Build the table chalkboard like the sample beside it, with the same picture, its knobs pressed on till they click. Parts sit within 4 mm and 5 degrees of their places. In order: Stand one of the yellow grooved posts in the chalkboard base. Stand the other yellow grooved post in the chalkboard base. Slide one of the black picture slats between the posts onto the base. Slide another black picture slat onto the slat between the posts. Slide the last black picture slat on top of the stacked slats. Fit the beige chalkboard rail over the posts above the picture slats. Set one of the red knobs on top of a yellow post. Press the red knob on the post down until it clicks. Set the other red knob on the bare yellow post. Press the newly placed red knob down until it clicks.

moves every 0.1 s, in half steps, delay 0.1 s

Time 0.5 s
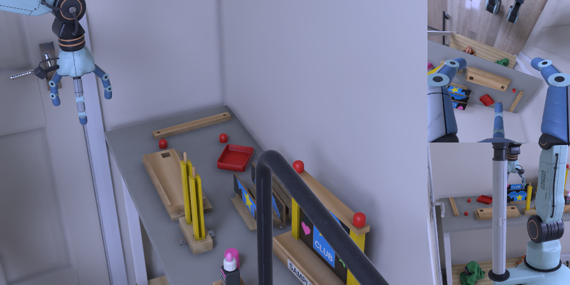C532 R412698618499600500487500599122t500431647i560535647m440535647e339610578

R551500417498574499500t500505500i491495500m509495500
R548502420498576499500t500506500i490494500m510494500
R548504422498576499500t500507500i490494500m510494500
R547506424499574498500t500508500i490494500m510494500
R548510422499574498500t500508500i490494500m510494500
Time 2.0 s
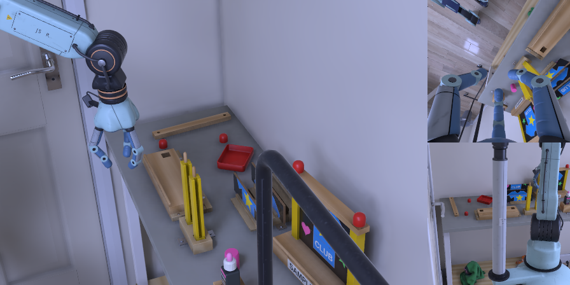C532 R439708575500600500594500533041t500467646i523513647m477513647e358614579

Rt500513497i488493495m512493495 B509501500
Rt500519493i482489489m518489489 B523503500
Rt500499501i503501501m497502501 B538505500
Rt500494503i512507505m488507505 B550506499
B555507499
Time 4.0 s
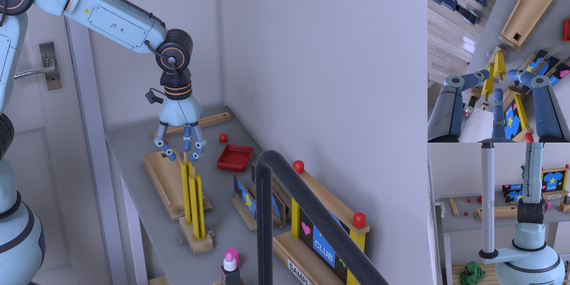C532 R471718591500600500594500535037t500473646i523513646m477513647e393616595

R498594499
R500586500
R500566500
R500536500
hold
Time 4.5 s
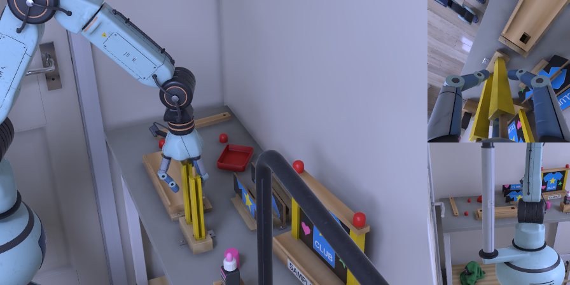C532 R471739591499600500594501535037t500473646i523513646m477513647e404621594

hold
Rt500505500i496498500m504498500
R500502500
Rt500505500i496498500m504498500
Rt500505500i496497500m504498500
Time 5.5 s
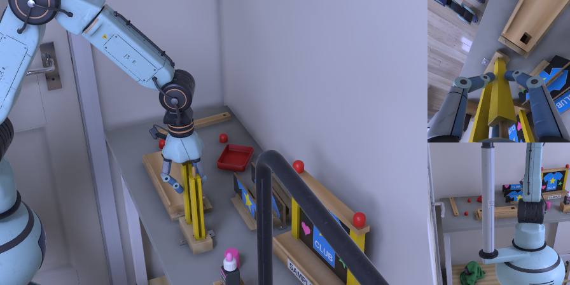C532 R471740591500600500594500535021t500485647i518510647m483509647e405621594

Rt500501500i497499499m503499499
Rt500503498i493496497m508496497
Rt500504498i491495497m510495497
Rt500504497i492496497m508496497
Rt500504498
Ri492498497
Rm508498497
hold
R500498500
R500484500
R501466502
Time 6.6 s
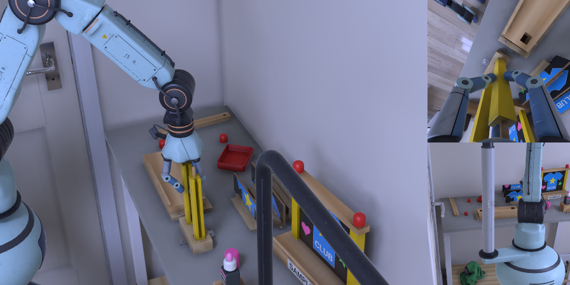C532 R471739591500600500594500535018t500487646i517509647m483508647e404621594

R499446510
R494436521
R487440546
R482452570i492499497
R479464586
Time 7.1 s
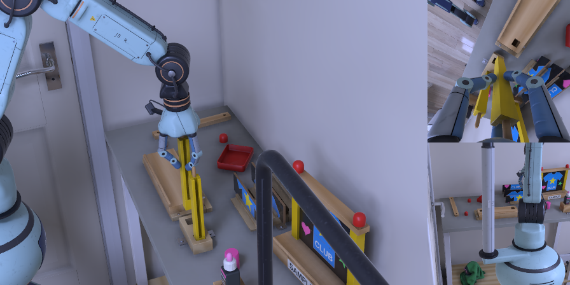C532 R469725598500600500594500535017t500487646i517509647m484508647e396617596

R478474591
R476482591t500502499m508499497
R475486593
R475488593
R475492593
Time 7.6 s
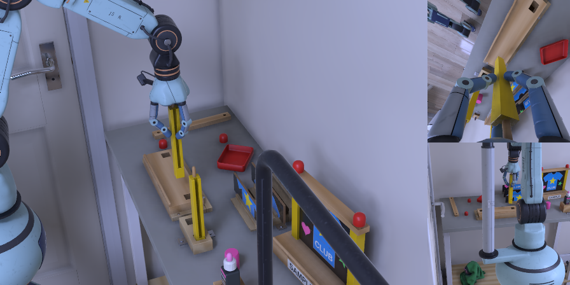C532 R462719623500600499594500535018t500487646i517509647m484508647e390615600

R475498593504500501500
R475502593
R475506593
R475510593
R476520591m509499497
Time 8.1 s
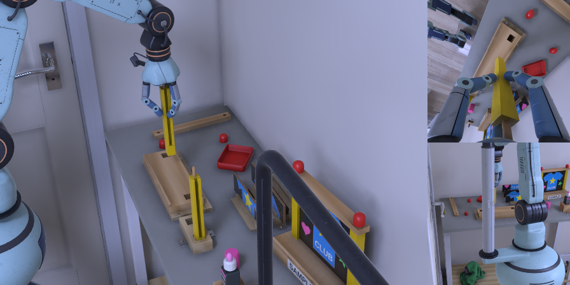C532 R455719648500600500594500535018t500487646i517509647m484508647e390616605

R478530583502502501500
R483540560
R490544535
R496528513
hold
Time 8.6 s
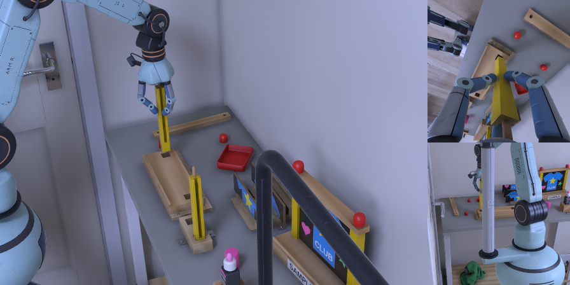C532 R451728664500600500594500534018t500487646i517509647m484509647e395620614

R501500498i491499497
Rt500501500
hold
hold
R498502499t500501499
R497506497
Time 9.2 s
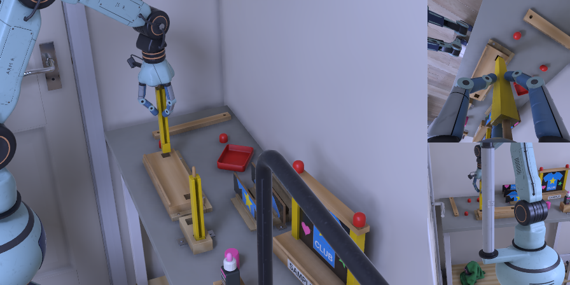C532 R451729664500600500594500534018t500488646i517510647m484509647e396620614

R497508497500502500500
R499508498
R500506500
R500506500
R500504500
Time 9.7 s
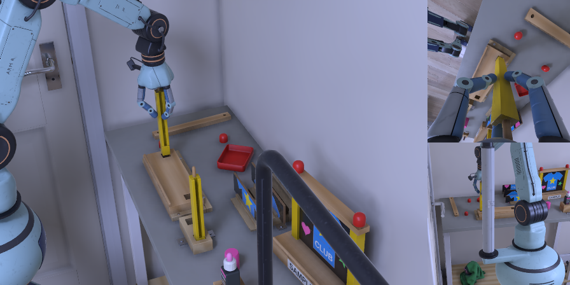C532 R450731664500600500594500533018t500487645i517510647m484509647e396621615

R500504500
R500504500
R500504500
R500504500
R500506500t500500501
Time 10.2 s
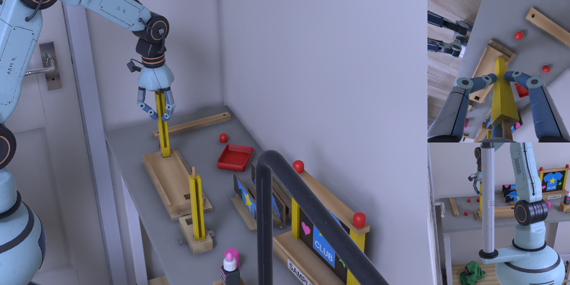C532 R450732664500600500594500533018t500487645i517510647m484509647e397621615

R500506500
R500508500
R500508500t500503499i493496497m508496497
R500510500t500503498
R500510500
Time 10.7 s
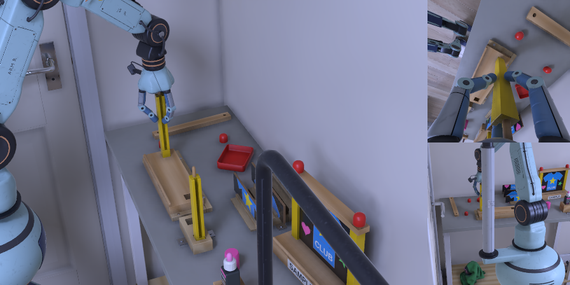C532 R450734664500600500594500533018t500487646i517510647m484509647e397622616

R500512500i492497497
R500512500t500501499
R500512500
R499510498
R499510498
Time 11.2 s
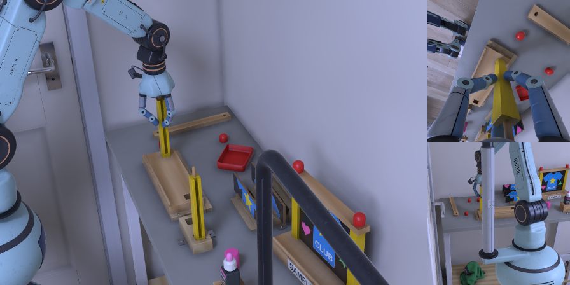C532 R450737664500600500594500533016t500488645i518508647m484507647e399623617

R500510500
Rm507499497
hold
R500500500
hold
Rt500501500i495498498m505499498
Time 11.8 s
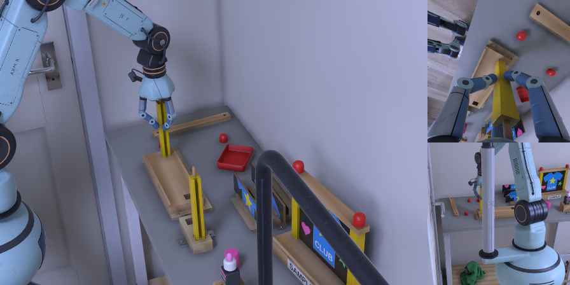C532 R450739664500600500594500533016t500488645i518508647m484507647e400623617

R500498500t500501500i498499500m502500500
Rt500499500i501501500m499501500
Rt500496500i503502500m497502500
Rt500493500i504503499m495503499
Rt500488501i508506499m492506499
Rt500489501i504504500m494505500
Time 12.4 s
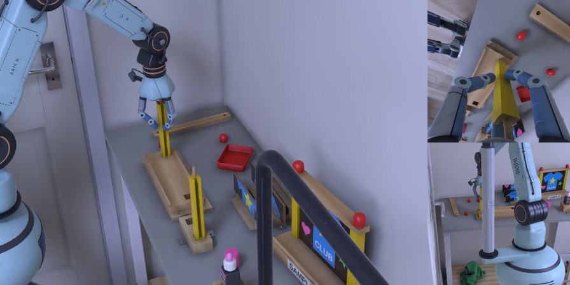C532 R450739664500600500594500533024t500483645i521510647m481509646e399623617

Rt500492501m497504500
hold
Ri499500500
Rt500499500
hold
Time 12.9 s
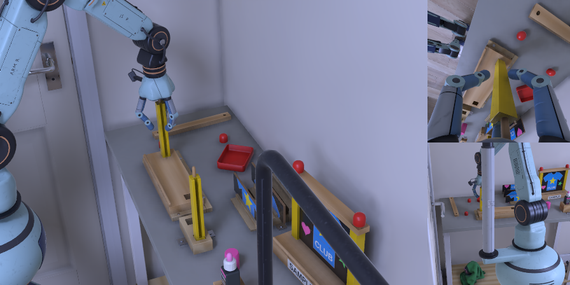C532 R450739664500600500594500533038t500474646i524514647m477514646e399623617

hold
hold
R500478500
R500452500
R500430500
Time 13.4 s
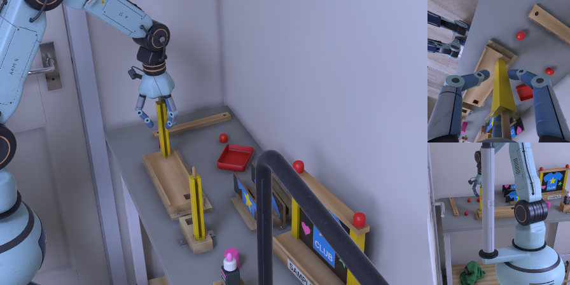C532 R450735664500600501594500533038t500473646i524514647m477514646e399622617

R500416500
R499404502
R501400496499502502500
R510410472499512502500
R519428441500524500500
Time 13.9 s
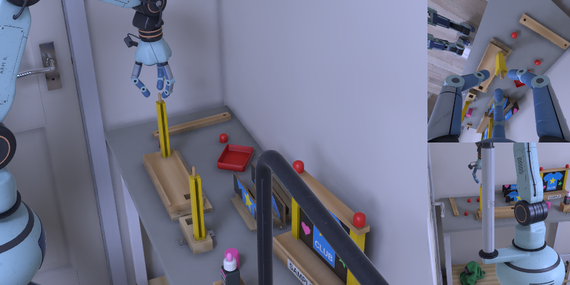C532 R451709661499600501596500530038t500473646i524514647m477514646e389616608

R526450418498536499500
R528470404498544499500
R531482401499550502500
R529488400499552502500
R530492398498556499500
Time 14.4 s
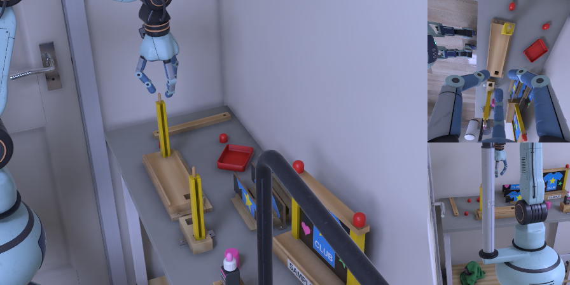C532 R458701639499600501600501494038t500473646i524514647m477514646e384613601

R530496398498558499500
R532498397498560499500
R532502397498560499500
R531506399498560499500
R531508399498558499500
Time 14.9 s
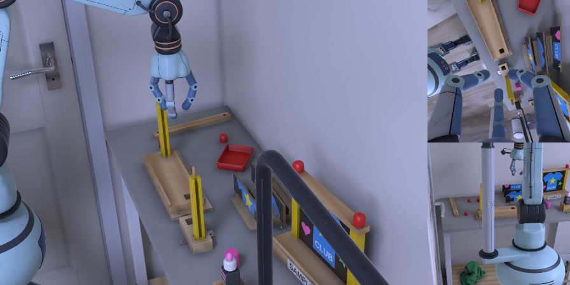C532 R466700612499600501581501442038t500473646i524514647m477514646e384613597

R530512398498554499500
R529518400498550501500
R528526402498546501500
R529532408498540499500
R520538431498530499500
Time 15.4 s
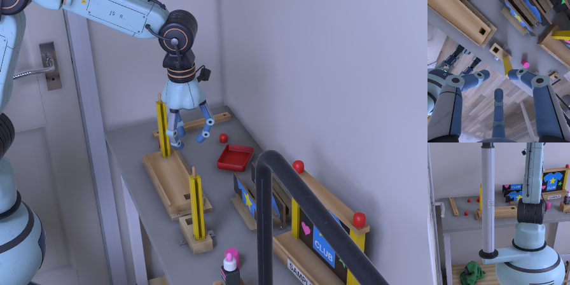C532 R474705585499600501545501411038t500473646i524514647m477514646e392615594

R512540460498518499500
R505526483498508499500
hold
hold
hold
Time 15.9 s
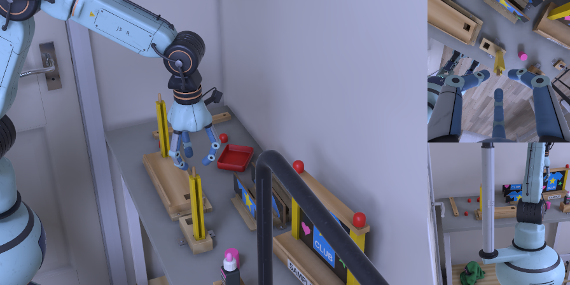C532 R477711577499600500534501406038t500473646i524514647m477514646e398618591

R499524502
R499548502499498498500
R499568502
R500576500
R500580500
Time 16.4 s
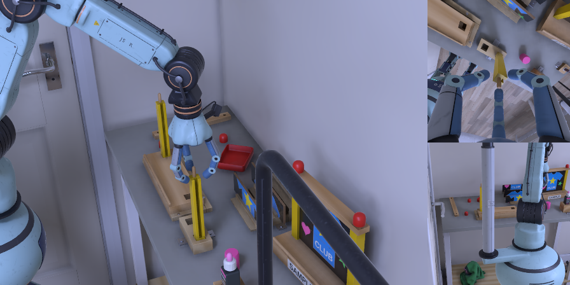C532 R477722577500600500535500406038t500473646i524514647m477514646e400619591

R500578500
R498566499
R500548500
R500524500
R500508500
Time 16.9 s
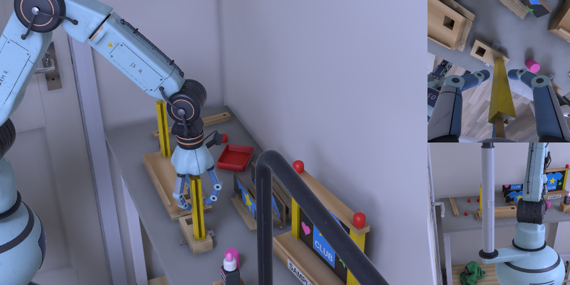C532 R477740577500600500535500406038t500473646i524514647m477514646e409624590

hold
hold
Rt500504500i495497500m504498500
hold
Rt500504500
Rt500504500i495497500m504498500
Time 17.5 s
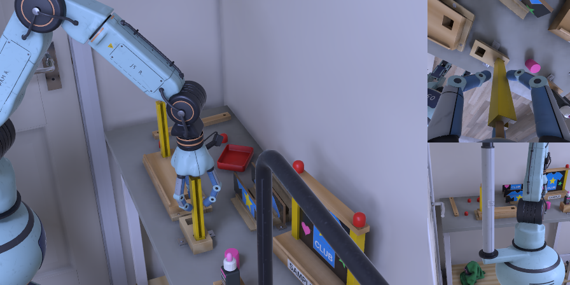C532 R477740577500600500535500406031t500476646i520511647m479512646e409624590

Rt500504500i495497500m504498500
Rt500504500m504498500
Rt500504500i500500499m504497500
Rt500504500i500501499m499500500
Rt500504500
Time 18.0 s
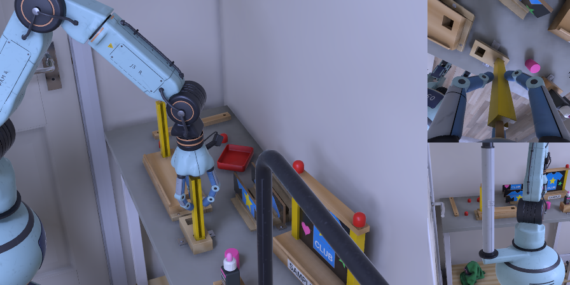C532 R477740577500600500535500406023t500482646i518510647m483510647e409624590

Rt500504500
Rt500504500
Rt500501499i498499499m502499499
Rt500503498i493496497m507497497
Rt500504498m507496497
Rt500504498
hold
Rm505499498
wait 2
R500484500
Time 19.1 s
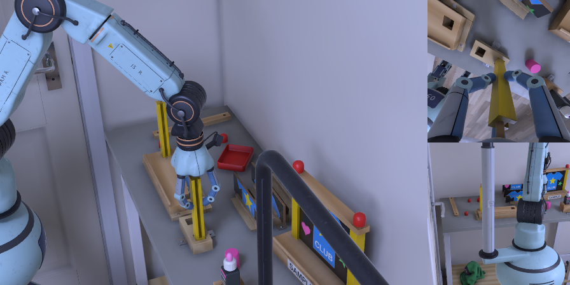C532 R477740577500600500535500406019t500486646i518509646m483508646e409624590

R500468500500498500500
R501454504500486500500t500502499i494499498m504499499
R499448510499472502500t500501500i495500498m504500499
R496458520499454502500i494499498
R496472528500438500500m506499498
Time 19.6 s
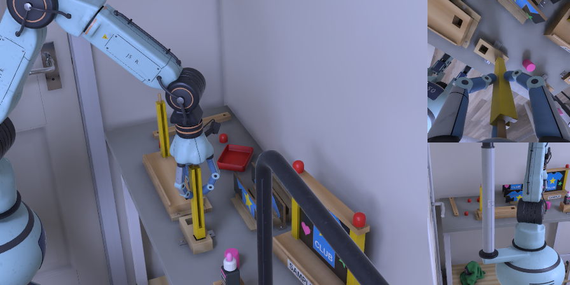C532 R477731578500600500545500411018t500487645i517509646m483509646e405621590

R495482532500432500500t500502499i494498498m507498498
R493486531500430500500
R494488529500430500500
R496492528500432500500i493498497
R496494528501432502500
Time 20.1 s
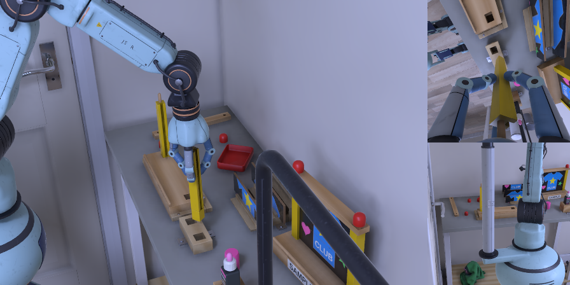C532 R475726586500600500589500454018t500487645i517509646m483509646e400619593

R497494526501430502500
R495494526500430500500
R495494526500430500500
R495496526500430500500i493499498m507499497
R497498526500430500500
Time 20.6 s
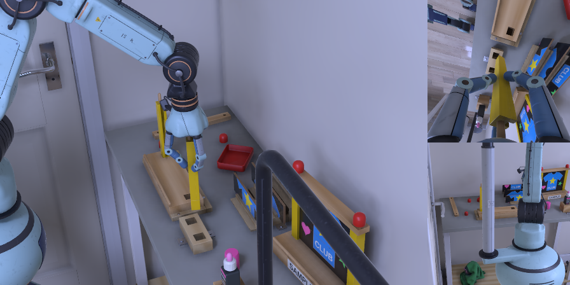C532 R474724594499600501597501524018t500487645i517509646m483509646e398618595

R495498526500432500500
R494498527502430501500
R495498526502430501500t500501500
R497498526500430500500
R496500528500430500500m507498497
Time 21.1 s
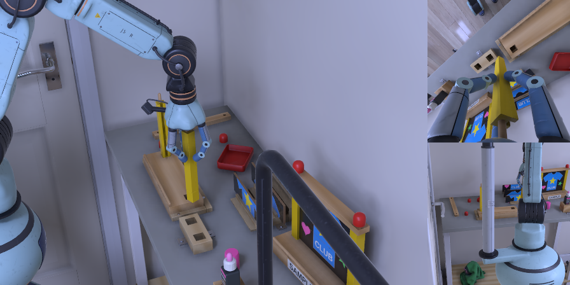C532 R472723600499600501568500573018t500487645i517509646m484509646e398618596

R495500530500430500500i492499497
R495502532500432500500
R495504532500432500500
R494508534500430500500i493499497
R492512533500432500500
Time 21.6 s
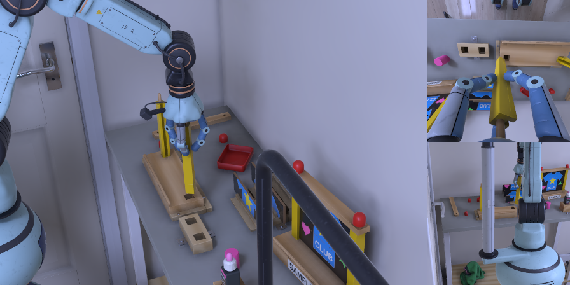C532 R471724608499600500509500600018t500487646i517509646m483509646e397618598

R494522527500444500500
R497528516502462501500
R498520508502480501500t500499500i494499498m506499498
R499506502i495500498m505499498
hold
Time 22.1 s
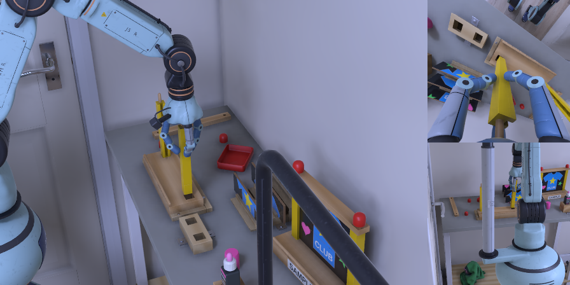C532 R470729614498600501465499594018t500487646i517509646m483509646e399619600

Rt500501499i496498498m503499498
R501500498498500499500m503499499
R499502496497496497500
R497506495497492495500i496499499
R497506495497492495500
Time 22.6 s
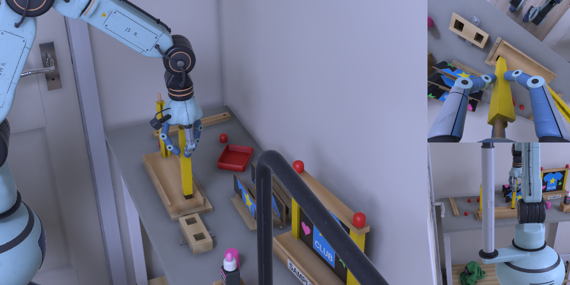C532 R470729614499600499464500593019t500487645i518509646m483509646e399619600

R501504496497496497500m505498498
R501504498
R500504500i495499498
R500504500m504499498
R500504500
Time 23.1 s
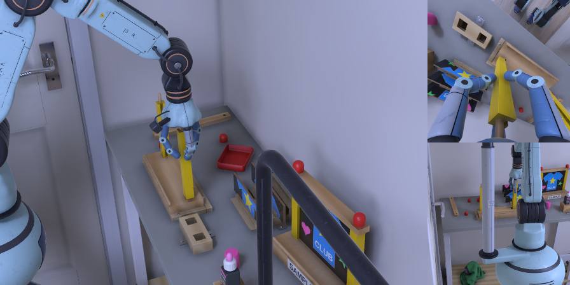C532 R470731613501600498461503592019t500487645i518509646m483509646e399619600

R500506500
R500506500
R500506500
R500508500t500501500m505499499
R500498500i495499498m506498498
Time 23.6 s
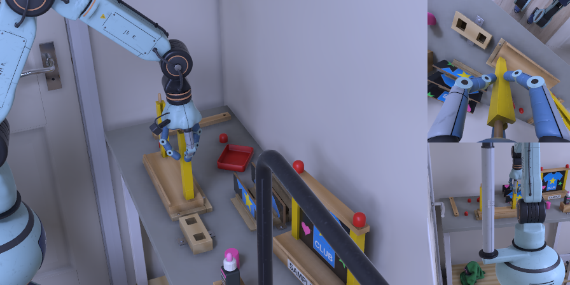C532 R470732613502600498461503592018t500487645i517509646m483509646e399619601

hold
R500500500t500502499
hold
Ri494499498
hold
R500494500t500500501i496500499m505499498
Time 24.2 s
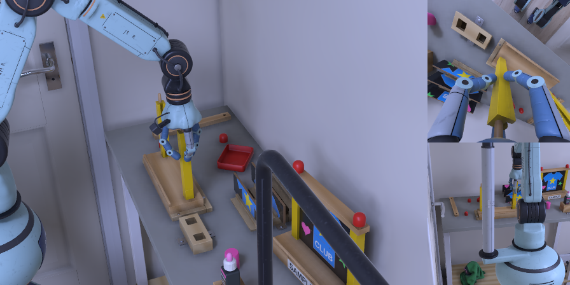C532 R470732613501600498461503592018t500487645i517509646m483508646e399619601

R500484500
R500482500
R498490499t500501499i496498498m504499498
Rm504499499
R500500500
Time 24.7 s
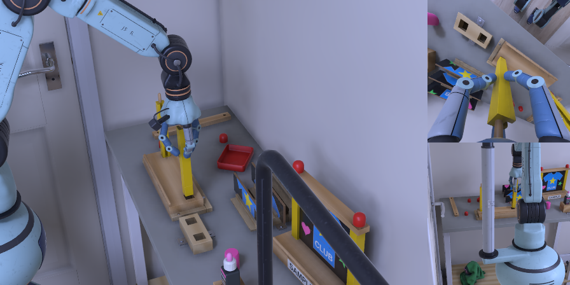C532 R470729613502600498461503592018t500487646i518509646m483508646e398618600

Ri496499499
R500502500
R500506500500502500500
R500510500500504500500
R500508500i495500498
R500506500
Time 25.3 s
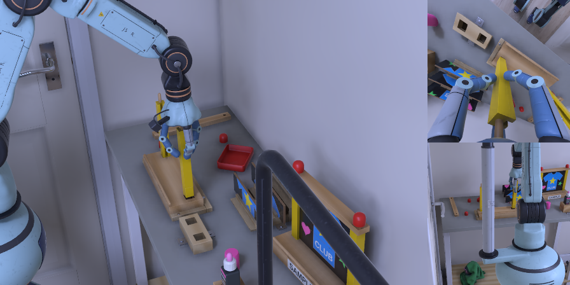C532 R470731613501600498463503593018t500487645i518509646m483509646e399619600

R500504500
R502504501m505499498
R502504501
R500504500t500499500
R500504500
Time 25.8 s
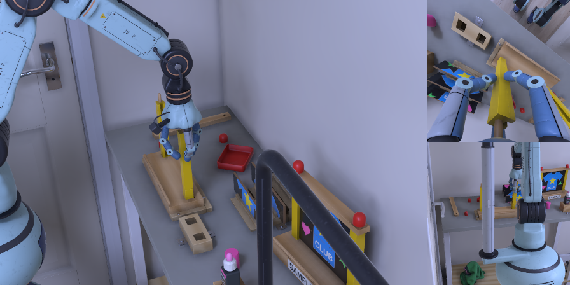C532 R470732613501600498463503593018t500487645i517509646m483509646e399619601

R500506500t500501500i496498499m504499499
R500508500t500501500i496499499
R500510500
R500512500m504499498
R500512500
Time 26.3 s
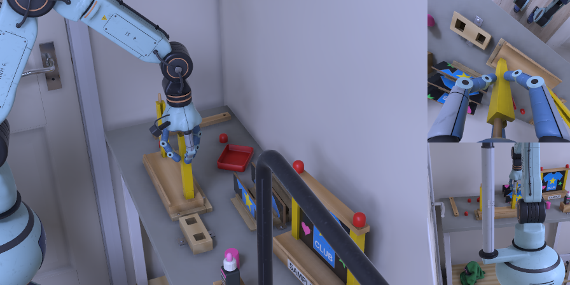C532 R470734613501600498463503593018t500487646i518509646m483508647e400620601

R500512500
R498510499
R498510499
R500510500
R500512500
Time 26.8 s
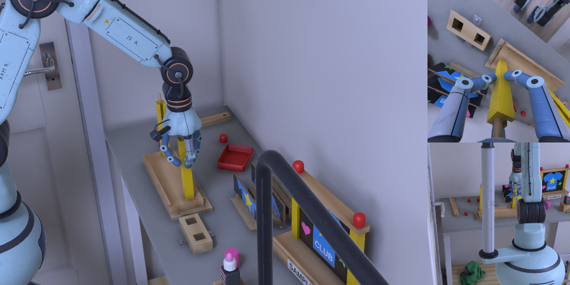C532 R470737613501600498463503593018t500487646i518509646m483508646e402620601

R500510500
hold
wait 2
Rt500499500i497499499m503500499
R500498500t500494501i500501500m500502500
Rt500488501i504503500m496504500
